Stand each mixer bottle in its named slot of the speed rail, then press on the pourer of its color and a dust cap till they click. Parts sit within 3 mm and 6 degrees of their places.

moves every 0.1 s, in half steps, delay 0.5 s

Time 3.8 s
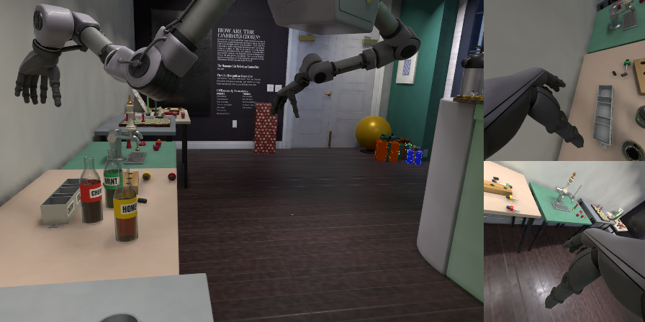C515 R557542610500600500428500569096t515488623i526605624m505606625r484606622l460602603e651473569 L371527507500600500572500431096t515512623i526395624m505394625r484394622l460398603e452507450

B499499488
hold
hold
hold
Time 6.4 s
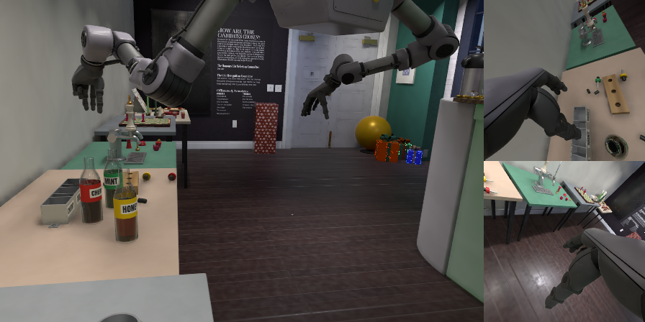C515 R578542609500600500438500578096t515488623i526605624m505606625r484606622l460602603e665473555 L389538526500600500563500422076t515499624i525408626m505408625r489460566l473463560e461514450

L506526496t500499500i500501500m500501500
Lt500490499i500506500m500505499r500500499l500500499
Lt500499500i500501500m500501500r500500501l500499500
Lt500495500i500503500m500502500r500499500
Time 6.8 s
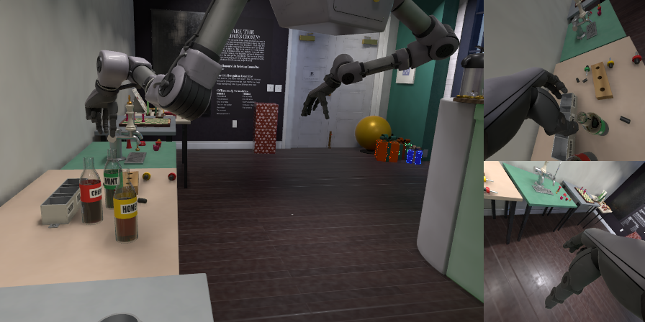C515 R578542609500600500438500578096t515488623i526605624m505606625r484606622l460602603e665473555 L401557516500600500564500423057t515490624i524417625m505419625r489460566l473463560e472518440

L498502500t500500501r500500501l500500501
L498516500500498500500t500496500i500505500m500505500
L500532500t500496500i500505500
L502538500t500495500i500505500m500505500
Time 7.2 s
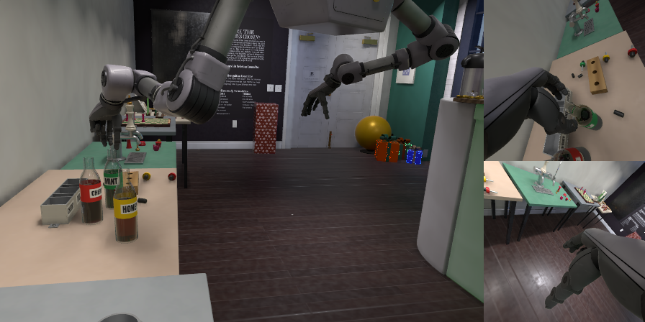C515 R578542609500600500438500578096t515488623i526605624m505606625r484606622l460602603e665473555 L402560516500600500564500423046t515483624i523421625m505423625r489460566l473462559e474518439

L500536500t500496500i500505500m500505500
L498522500t500496500i500505500m500505500r500500499
Lt500496500i500505500m500505500
L500500500t500496500i499505500m500505500
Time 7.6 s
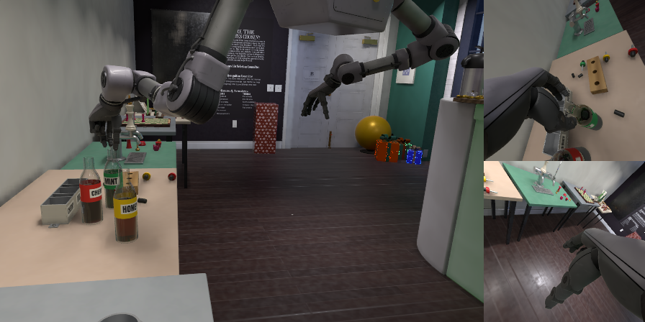C515 R578542609500600500438500578096t515488623i526605624m505606625r484606622l460602603e665473555 L402562516500600500564500423042t515482625i523424625m505425625r489460567l473462560e475519440

Lt500495500i499505500m500505500
Lt500495500i499506500m500505500
Lt499500500i500503500m500501500
Lt501483495i499508497m500507497r500500499l500500498
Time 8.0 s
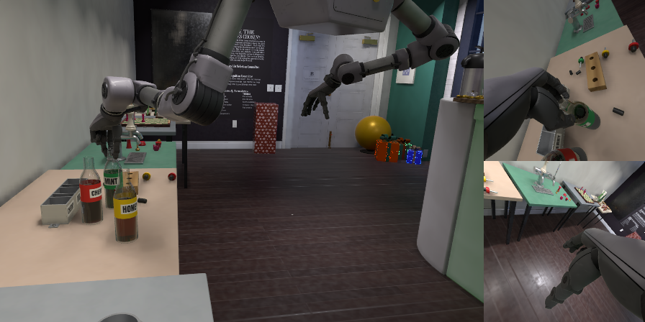C515 R578542609500600500438500578096t515488623i526605624m505606625r484606622l460602603e665473555 L402568516500600500564500423029t515476625i522431625m505432625r489460566l473462560e476520442

Lt503467487i499516494m500515493r500500497
Lt505461482i499519492m500517491l500500497
L500500500t504469487i499515494m500514493r500500497
Lt504470488r500500497l500500498
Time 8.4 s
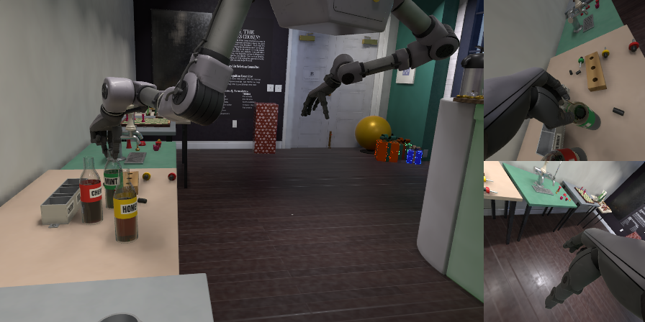C515 R578542609500600500438500578096t515488623i526605624m505606625r484606622l460602603e665473555 L402568516500600500564500423023t515474625i522435626m505436626r489460566l473462560e476520442

Lt504470487i499516494m500515493l500500498
L500498500t505468486r500500497l500500498
L500490500i499517494m500516493l500500498
L498478500t505467486r500499497l500499498
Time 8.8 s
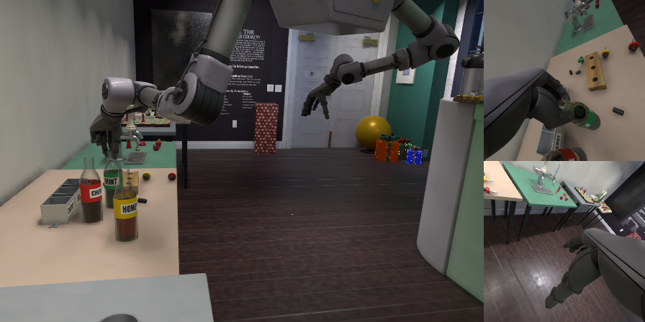C515 R578542609500600500438500578096t515488623i526605624m505606625r484606622l460602603e665473555 L402568516500600500564500424019t515470624i522436625m505437625r489460563l473462557e476520442

L496460500t505463482i498520492m500518491l500499498
L490446501500498502500t506460479i498522491m500520489r500499498l500499498
L472434497500492502500m500521489r500499499l500499498
L448430495500486500500r500499499
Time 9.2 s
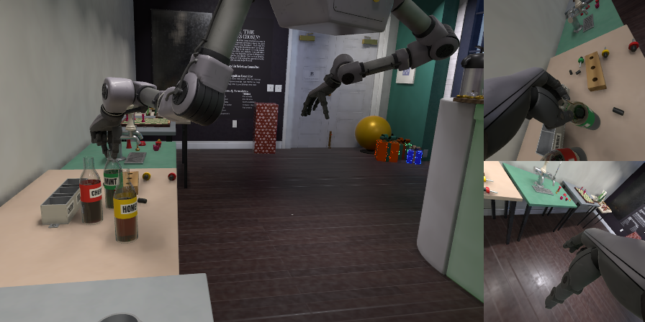C515 R578542609500600500438500578096t515488623i526605624m505606625r484606622l460602603e665473555 L402568516500600500564500423019t515470624i522436625m505436625r489460559l473462555e476520441

L419442492500478500500r500498499l500499499
L401460489500472500500
L399480489500472500500
L407492489500474500500
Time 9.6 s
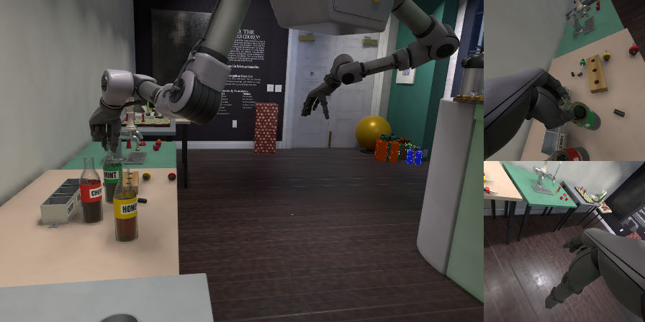C515 R578542609500600500438500578096t515488623i526605624m505606625r484606622l460602603e665473555 L401560515500600500565500424018t515470624i522436625m505436625r488459557l473461552e472518439

L423498492500478500500
L442500493500482502500
L458500494500488502500
L474500497500492502500
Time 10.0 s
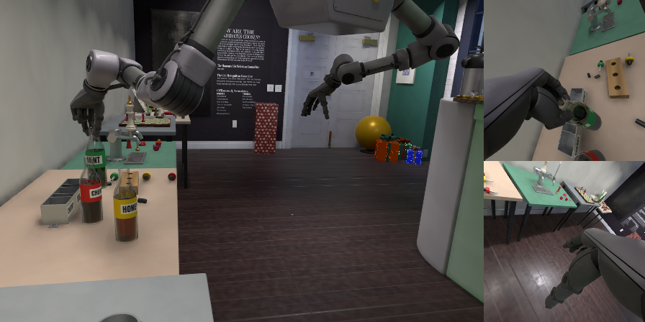C515 R578542609500600500438500578096t515488623i526605624m505606625r484606622l460602603e665473555 L384550513500600500577500436018t515470624i522436625m505436625r488457556l472460551e460512444

L486500499
hold
hold
hold
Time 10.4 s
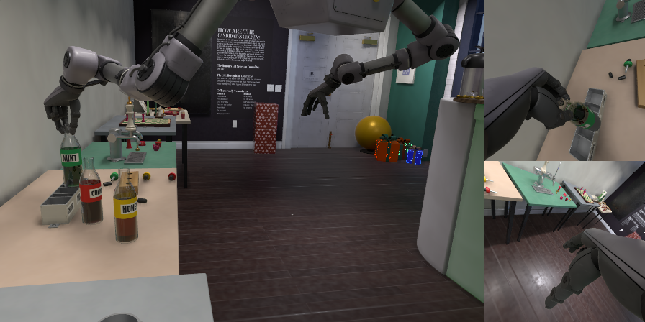C515 R578542609500600500438500578096t515488623i526605624m505606625r484606622l460602603e665473555 L369550512500600500585500448018t515470624i522436625m505436625r488457556l472460551e454509450

L498508500
L496520500
L498540502
L498552502
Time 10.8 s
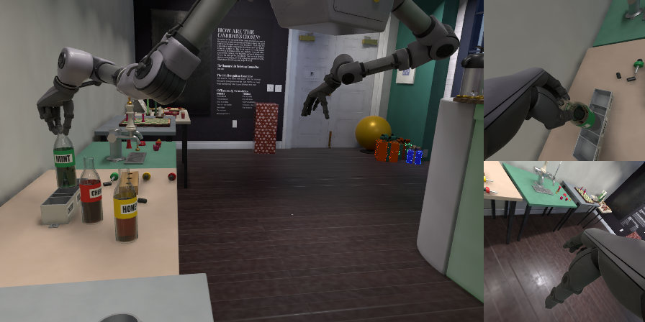C515 R578542609500600500438500578096t515488623i526605624m505606625r484606622l460602603e665473555 L367550511500600500587500450018t515470624i522436625m505436625r488457556l472460551e454509451

L500558500
L500552500
L500538500
L500522500t507460480i498523491
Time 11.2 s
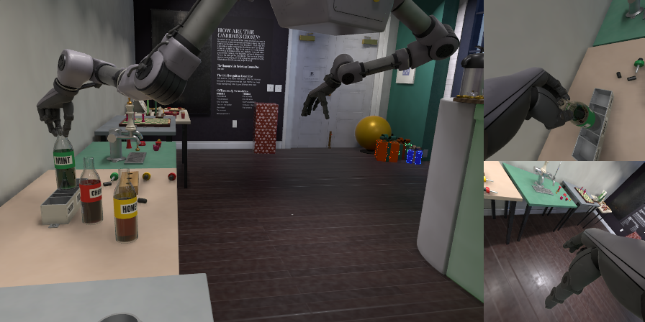C515 R578542609500600500438500578096t515488623i526605624m505606625r484606622l460602603e665473555 L366555511500600500587500450018t515470624i522436625m505436625r488457556l472460551e454510453

L498508500
hold
hold
hold
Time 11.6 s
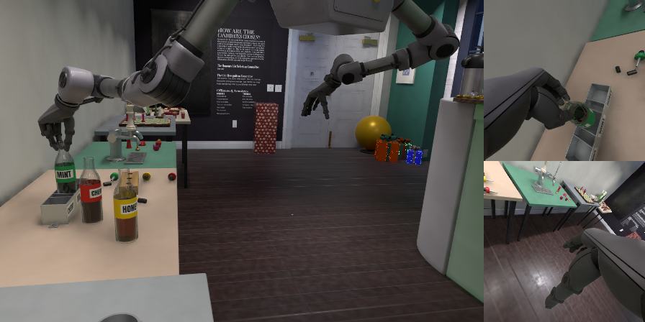C515 R578542609500600500438500578096t515488623i526605624m505606625r484606622l460602603e665473555 L366565511500600500587500450018t515469624i522436625m505436625r488457556l472460551e456511456

L500502500t503478492i499512496m500511495
Lt499500500i500501500m500501500
L500502500t500501500i500499500m500499500
hold
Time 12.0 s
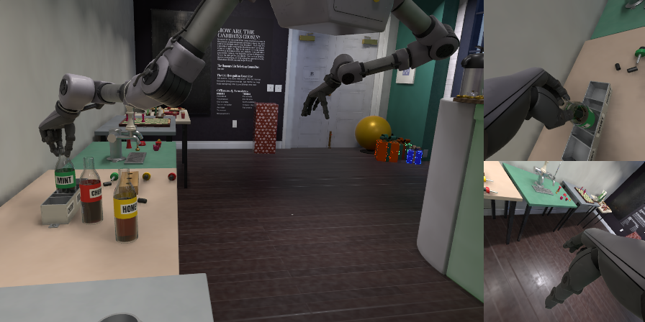C515 R578542609500600500438500578096t515488623i526605624m505606625r484606622l460602603e665473555 L366567511500600500587500450018t515470624i522436625m505436625r488457556l472460551e456511457

Lt500499500i500499500m500499500
Lt500500499i500499500m500499500
Lt500504500i500495500m500495500
Lt500508500i501491500m500491500r500502504l500501504
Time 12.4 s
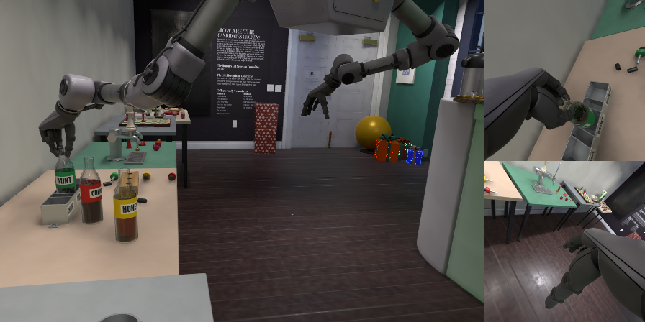C515 R578542609500600500438500578096t515488623i526605624m505606625r484606622l460602603e665473555 L366567512499600500587501450022t515472624i522435625m505436625r488457556l472460551e456511457

Lt500507500i501494500m500493500r500501505l501502505
Lt500503500i500498500m500498500r500501505l501502506
L500492500t500502500i500499500m500499500r500501505l500501504
L500476500t500504500i500496500m500496500r500501505l500500503
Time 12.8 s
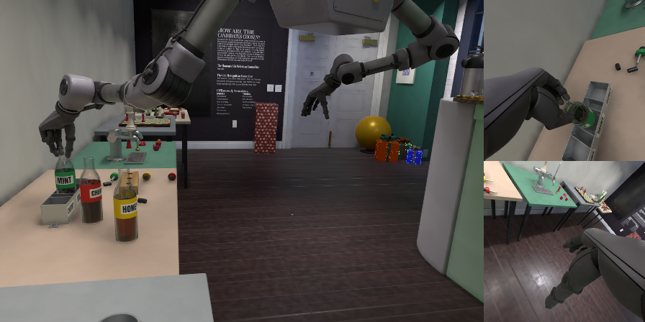C515 R578542609500600500438500578096t515488623i526605624m505606625r484606622l460602603e665473555 L366567511500600500587500450025t515473624i522433625m505434625r488457556l472460551e456511457

L506454494500496500500t500506500i501494500m500494500r500501504
L517434483500486500500l500500501
L540436464500472500500r500501501
L563460447500458500500
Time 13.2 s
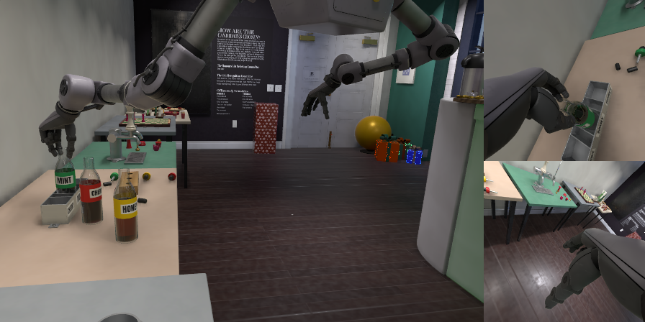C515 R578542609500600500438500578096t515488623i526605624m505606625r484606622l460602603e665473555 L366567511500600500587500450038t515480624i523427625m505427625r488458561l473462557e456511457

L581482434500446498500
L585496431500444498500
L581506432500444498500
L579520434500446498500
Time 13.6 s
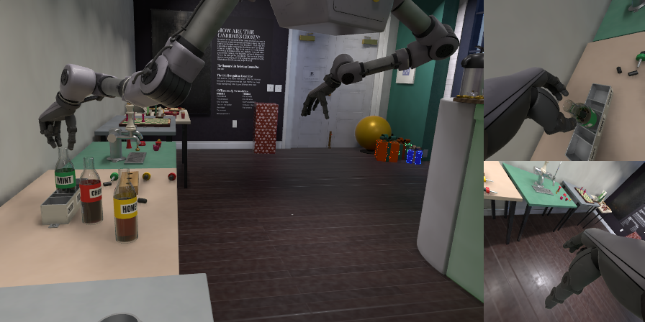C515 R578542609500600500438500578096t515488623i526605624m505606625r484606622l460602603e665473555 L369557509499600500590501456049t515485624i523421625m505421625r489459566l473462559e458512449

L561530447498456500500
L538536468498474500500
L515528487500488498500
L504514496500496498500
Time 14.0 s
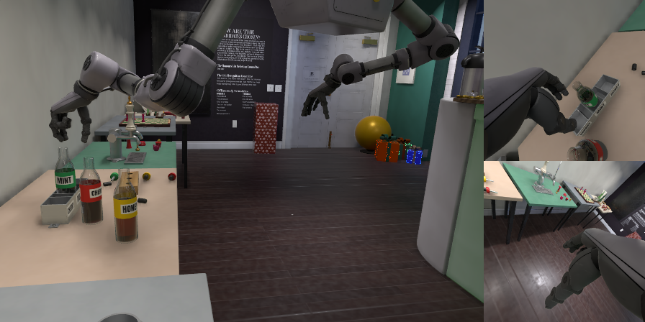C515 R578542609500600500438500578096t515488623i526605624m505606625r484606622l460602603e665473555 L384553496499600501600501491050t515486624i523421625m505421625r489460566l473462559e469516435

hold
hold
L500518500t500498500i500502500m500502500
L500534500t500494500i500505500m500505500
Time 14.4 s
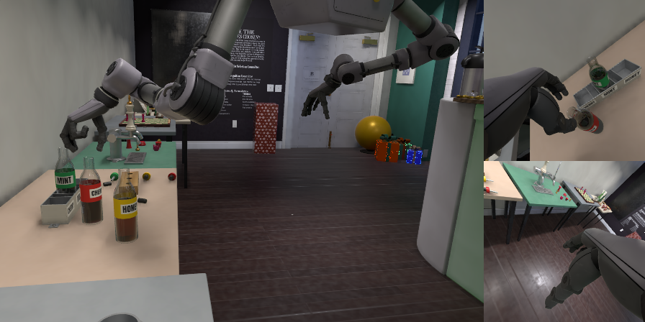C515 R578542609500600500438500578096t515488623i526605624m505606625r484606622l460602603e665473555 L395559487499600500599501516050t515486624i523421625m505421625r489460566l473462559e478518432

L502542502
L500538502i500505500m500505500
L500522500t500496500i500505500m500505500
L500508498i500505500m500505500
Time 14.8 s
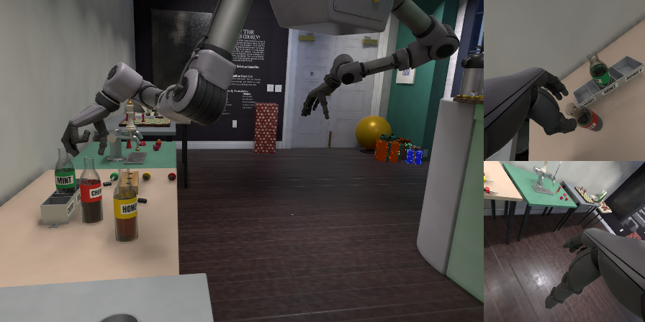C515 R578542609500600500438500578096t515488623i526605624m505606625r484606622l460602603e665473555 L395561487500600500598500517049t515485624i523421625m505421625r489460566l473462559e478518433

Lt500497500i500505500m500505500
L500500500t500497500i500505500m500505500
Lt500497500i500505500m500505500
Lt500497500i499505500m500505500
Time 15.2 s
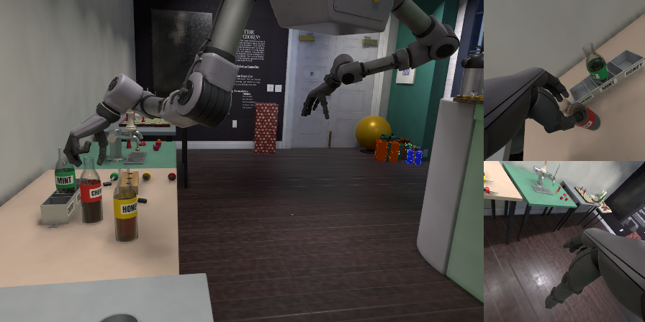C515 R578542609500600500438500578096t515488623i526605624m505606625r484606622l460602603e665473555 L395568487500600500599500517037t515480624i523427625m505428625r489460566l473462559e480519435

Lt500496500i500501500m500505500
Lt500496500m500505500
Lt500498499i500503499m500501499
Lt502481494i499512496m500509495r500500498l500500499
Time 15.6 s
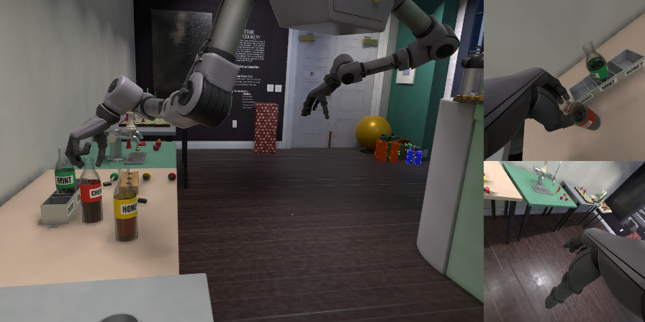C515 R578542609500600500438500578096t515488623i526605624m505606625r484606622l460602603e665473555 L395568487500600500599500517027t515476624i522433626m505434625r489460566l473462559e480519435

Lt504466487i498519494m500516492r500500497l500500497
Lt504463484i498519493m500518491r500500497
Lt504468487i499517494m500515493r500500497l500500498
Lt504470488i499516494r500500497l500500498
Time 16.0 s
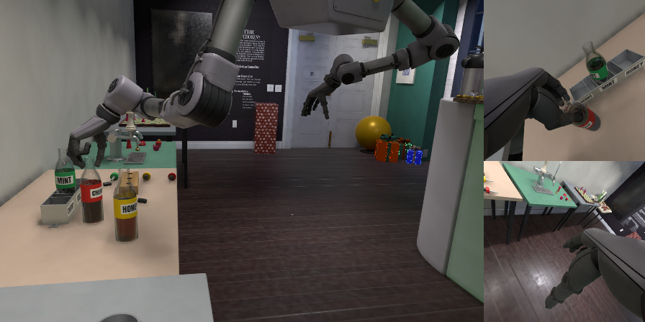C515 R578542609500600500438500578096t515488623i526605624m505606625r484606622l460602603e665473555 L395568487500600500599500517023t515474624i522435625m505437626r489460566l473462559e480519435

L500494500m500515493r500500497l500500498
L500486500r500500497l500500498
L498468500i499517494r500499497l500499498
L498450500t505465485i498519493m500517492l500499498
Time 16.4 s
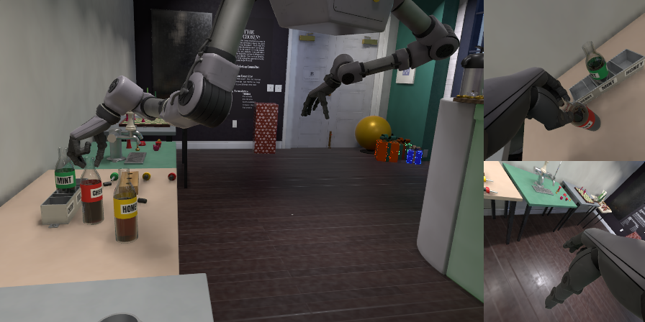C515 R578542609500600500438500578096t515488623i526605624m505606625r484606622l460602603e665473555 L395568487500600500599500517019t515472624i522437625m505438625r489460562l473462556e480519435

L496430500t505462482i498522491m500519490r500499498l500499498
L494418500498498498500t506459480i498523490m500521489r500499499l500499498
L470428504492490494500r500499499
L440450507483478489500t506460480r500499499l500499499
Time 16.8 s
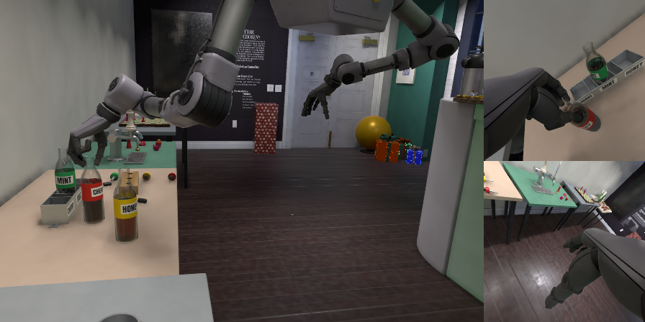C515 R578542609500600500438500578096t515488623i526605624m505606625r484606622l460602603e665473555 L396566487500600500598500517019t515472624i522437625m505438625r489460558l473462554e480519434

L418474510r500499499
L416490508498498502500
L424502500506510508500
L440506499511514509500
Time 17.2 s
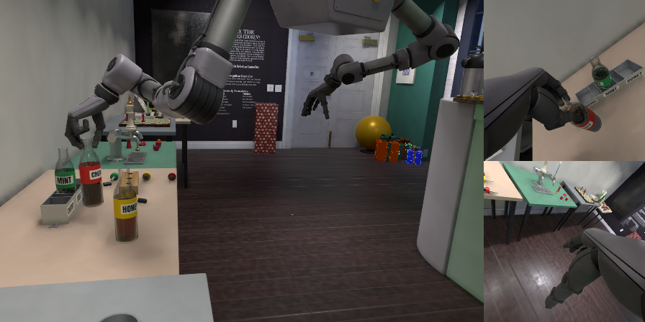C515 R578542609500600500438500578096t515488623i526605624m505606625r484606622l460602603e665473555 L394552487502600498598499520018t515471624i522437625m505438625r488458557l472461551e473517434

L454506500508512506500
L470504500506510504500
L482502501
hold
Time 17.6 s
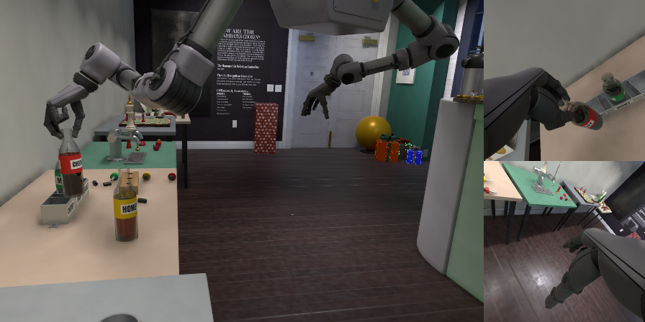C515 R578542609500600500438500578096t515488623i526605624m505606625r484606622l460602603e665473555 L376549488502600496597499523018t515471624i522437625m505438625r488457556l472460551e462513443

hold
L496508500
L496522500
L496540500
